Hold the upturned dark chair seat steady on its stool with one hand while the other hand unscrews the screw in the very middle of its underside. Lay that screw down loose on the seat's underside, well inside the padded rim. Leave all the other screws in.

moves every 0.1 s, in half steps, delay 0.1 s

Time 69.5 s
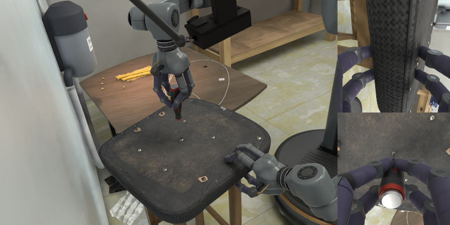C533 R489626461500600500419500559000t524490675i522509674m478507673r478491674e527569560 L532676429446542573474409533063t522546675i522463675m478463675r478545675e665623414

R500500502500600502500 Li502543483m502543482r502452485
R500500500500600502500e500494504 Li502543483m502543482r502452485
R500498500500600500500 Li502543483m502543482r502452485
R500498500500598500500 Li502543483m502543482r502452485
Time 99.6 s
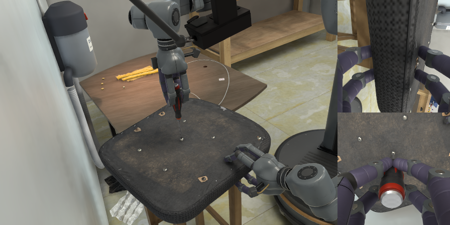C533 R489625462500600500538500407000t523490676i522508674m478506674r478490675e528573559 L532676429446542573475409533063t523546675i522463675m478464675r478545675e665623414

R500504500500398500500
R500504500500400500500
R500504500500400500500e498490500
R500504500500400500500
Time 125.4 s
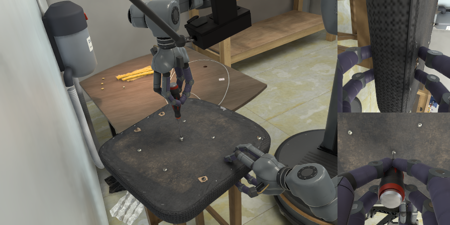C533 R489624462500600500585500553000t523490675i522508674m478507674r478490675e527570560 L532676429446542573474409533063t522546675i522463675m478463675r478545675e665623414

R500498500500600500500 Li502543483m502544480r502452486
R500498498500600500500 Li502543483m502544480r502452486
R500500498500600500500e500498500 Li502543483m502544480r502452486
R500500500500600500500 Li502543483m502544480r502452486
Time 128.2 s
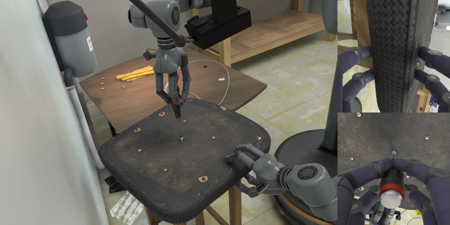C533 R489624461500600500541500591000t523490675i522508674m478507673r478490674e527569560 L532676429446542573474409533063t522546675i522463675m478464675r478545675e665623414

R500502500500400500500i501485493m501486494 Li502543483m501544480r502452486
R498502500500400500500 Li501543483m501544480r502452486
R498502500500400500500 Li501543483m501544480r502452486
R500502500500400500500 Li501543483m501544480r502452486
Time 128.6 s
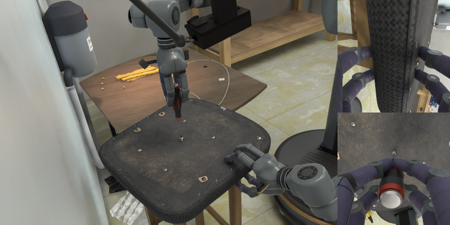C533 R489624461500600500467500594000t523490675i522508674m478507674r478490674e527569560 L532676429446542573474409533063t522546675i522463675m478464675r478545675e665623414

R500502500500400500500 Li501543483m501544480r502452486
R498502502500400500500 Li501543483m501544480r501452486
R498502502500402500500 Li501543483m501544480r501452486
R500502500500402500500 Li501543483m501544480r501452486
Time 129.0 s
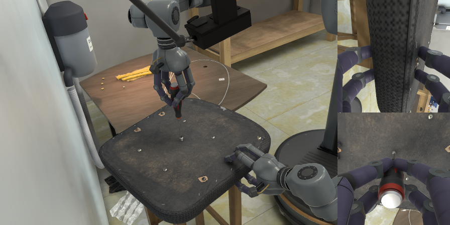C533 R489624462500600500407500537000t523490675i522508674m478507674r478490674e527568560 L532676429446542573474409533063t522546675i522463675m478464675r478545675e665623414

R500502500500400500500 Li501543483m501544480r501452486
R500502500500400500500 Li501543483m501544480r501452486
R498502500500400500500 Li501543483m501544480r501452486
R498502500500400500500e500490504 Li501543483m501544480r501452486
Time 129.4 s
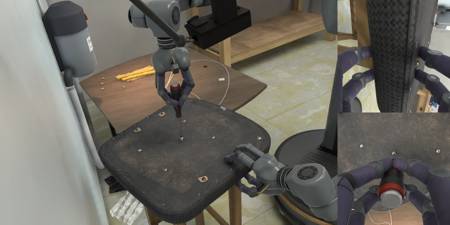C533 R489624462500600500404500472000t523490675i522508674m478507674r478490674e527568560 L532676429446542573474409533063t522546675i522463675m478464675r478545675e665623414

R500504500500400500500 Li501543483m501544480r501452486
R500502500500426500500 Li501543483m501544480r501452486
R500502500500468498500 Li501543483m501544480r501452486
Li501543483m501544480r501452486
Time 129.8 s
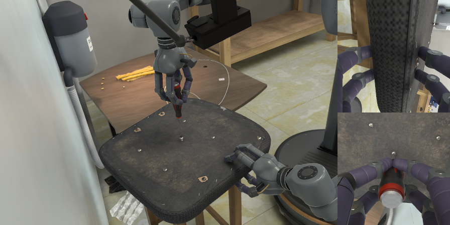C533 R489624461500600500438500422000t523490675i522508674m478507674r478490674e527567560 L532676429446542573474409533063t522546675i522463675m478464675r478545675e665623414

Rt498510496i501484492m501486493r501517492 Li501543483m501544480r501452486
Li501543483m501544480r501452486
Li501543483m501544480r501452486
R500498500 Li501543483m501544480r501452486
R500498500500528500500
R500498500500568500500
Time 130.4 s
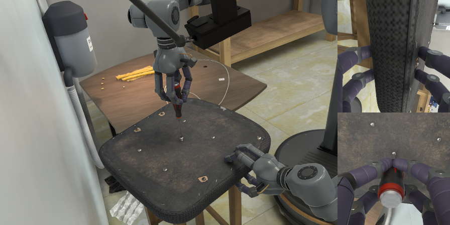C533 R489624462500600500436501423000t523490676i522508674m478507674r478490674e527567560 L532676429446542573474409533063t522546675i522463675m478464675r478545675e665623414

R500498500500592500500
R498498500500600500500
R500498500500600502500
R500498500500600502500
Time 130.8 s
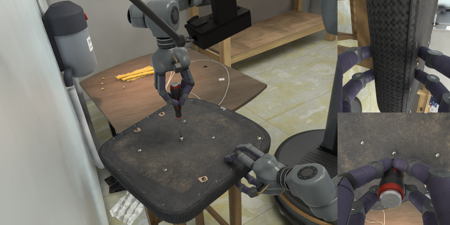C533 R489624462500600500402501481000t523490676i522508674m478507674r478490674e527567560 L532676429446542573474409533063t522546675i522463675m478464675r478545675e665623414

R500498500500600500500
R500498500500600500500
R500500500500598500500
R500500500500598500500
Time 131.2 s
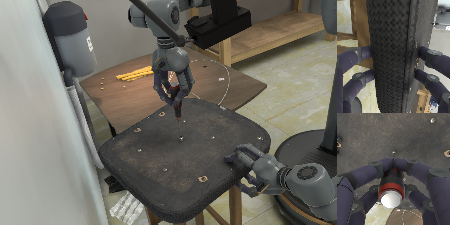C533 R489624462500600500416500554000t523490676i522508674m478507674r478490674e527568560 L532676429446542573474409533063t522546675i522463675m478464675r478545675e665623414

R500500500500600500500
R500498500500600500500
R500498500500600500500
R500500500500600500500e500494502
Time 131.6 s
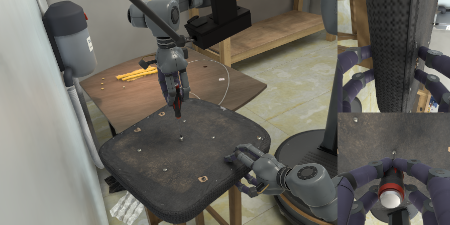C533 R489624462500600500476500597000t523490676i522508674m478507674r478490674e527569560 L532676429446542573474409533063t522546675i522463675m478464675r478545675e665623414

R502500500502598500500
R502498500502598500500
R500500500500600500500
R500500500500600500500
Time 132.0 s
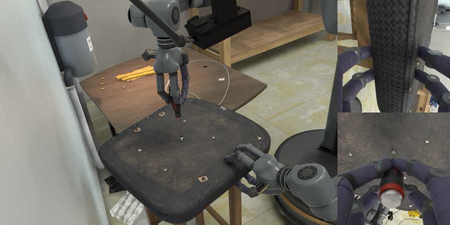C533 R489624461500600500549500587000t523490676i522508674m478507674r478490674e527569560 L532676429446542573474409533063t522546675i522463675m478464675r478545675e665623414

R500498500500600500500
R500498500500600500500
R500500500500600500500
R500500500500600500500
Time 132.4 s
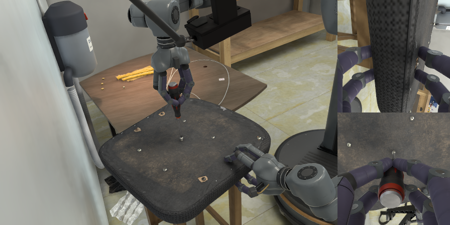C533 R489624462500600500596500529000t523490676i522508674m478507674r478490674e527570560 L532676429446542573474409533063t522546675i522463675m478464675r478545675e665623414

R500500500500600500500
R500498500500598500500
R500498500500598500500
R500498500500600500500
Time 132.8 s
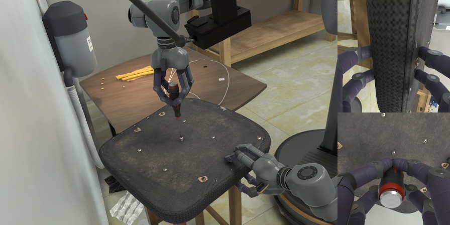C533 R489624462500600500589500455000t523490676i522508674m478507674r478490674e527571560 L532676429446542573474409533063t522546675i522463675m478464675r478545675e665623414

R500500500500600500500
R500500500500600500500
R502500500500600500500
R502500500500600500500
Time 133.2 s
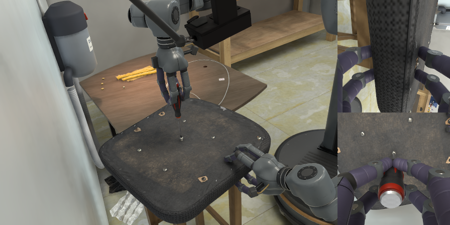C533 R489624462500600500534500406000t523490676i522508674m478507674r478490674e528572559 L532676429446542573474409533063t522546675i522463675m478464675r478545675e665623414

R500500500498594500500
R498502500498532500500
R500504500500452500500e498492500
R500504500500410500500
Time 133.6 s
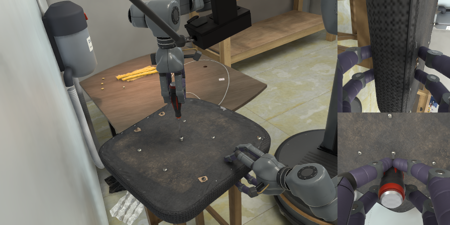C533 R489624462500600500495500400000t523490676i522508674m478507674r478490674e528573559 L532676429446542573474409533063t522546675i522463675m478464675r478545675e665623414

R500504500500400500500
R500504500500398500500
R500504500500398500500
R500504500500400500500
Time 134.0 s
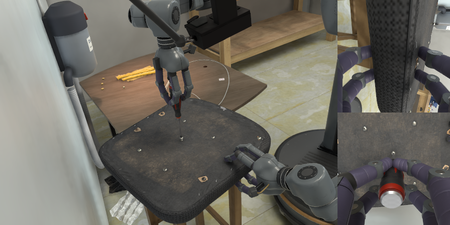C533 R489624462500600500564500423000t523490676i522508674m478507674r478490674e527571560 L532676429446542573474409533063t522546675i522463675m478464675r478545675e665623414

R500504500500400500500
R500504500500398500500
R500504500500398500500
R500504500500400500500
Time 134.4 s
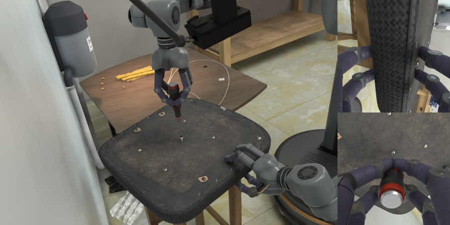C533 R489624462500600500599500489000t523490676i522508674m478507674r478490674e527571560 L532676429446542573474409533063t522546675i522463675m478464675r478545675e665623414

R500504500500400500500
R500504500500400500500
R500504500500400500500
R500504500500398500500
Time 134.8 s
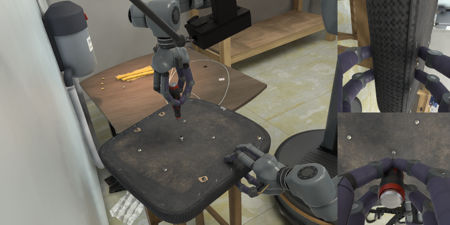C533 R489624462500600500580500560000t523490676i522508674m478507674r478490674e527570560 L532676429446542573474409533063t522546675i522463675m478464675r478545675e665623414

R500504500500398500500
R500504500500400500500
R500504500500400500500e498488500
R500504502500400500500
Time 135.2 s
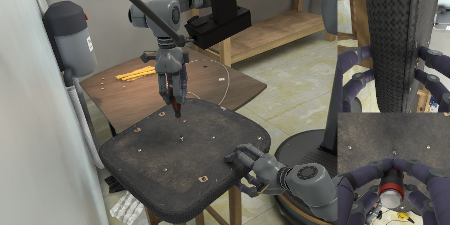C533 R489624461500600500517501599000t523490676i522508674m478507674r478490674e527570560 L532676429446542573474409533063t522546675i522463675m478464675r478545675e665623414

R500504502500400500500i500485493
R500504500502400500500
R498504500502400500500
R498504500500400498500
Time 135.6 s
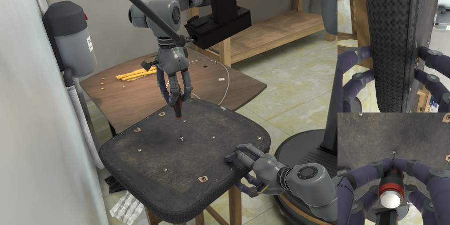C533 R489624461500600500444500583000t523490676i522508674m478507674r478490674e527568560 L532676429446542573474409533063t522546675i522463675m478464675r478545675e665623414

R500504502500398498500
R500504502500398500500
R500504500500400500500
R498504500500400500500
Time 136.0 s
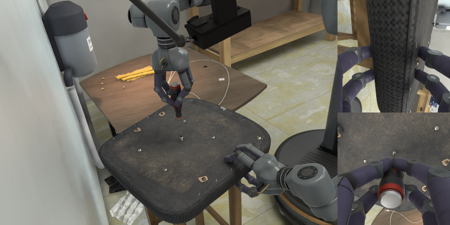C533 R489624462500600500402500521000t523490676i522508674m478506674r478490674e527568560 L532676429446542573474409533063t522546675i522463675m478464675r478545675e665623414

R498504500500400500500
R498502500500400500500
R500504500500400500500
R500504500500406500500
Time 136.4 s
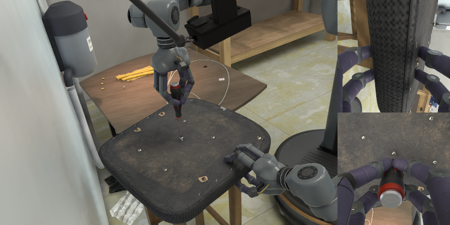C533 R489624461500600500414500448000t523490676i522508674m478506674r478490674e527567560 L532676429446542573474409533063t522546675i522463675m478464675r478545675e665623414

R500504500500442500500
hold
R500504500500498500500
hold
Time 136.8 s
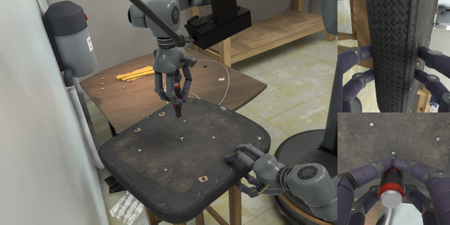C533 R489624461500600500438500422000t523490676i522508674m478506674r478490674e527567560 L532676429446542573474409533063t522546675i522463675m478464675r478545675e665623414

hold
R500500502
R500498502500508500500
R500498500500542500500
R500498500500580500500
R500498500500598500500
